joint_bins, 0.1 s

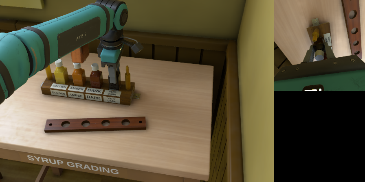R joints 15 0 104 0 76 -105, 636 -149 82, 0 0 -100, -100 0 0, 34. Camera -159 -390 761, 72 15 -67, 19 -98 -1

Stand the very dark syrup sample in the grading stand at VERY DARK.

128 128 129 128 127 128 59
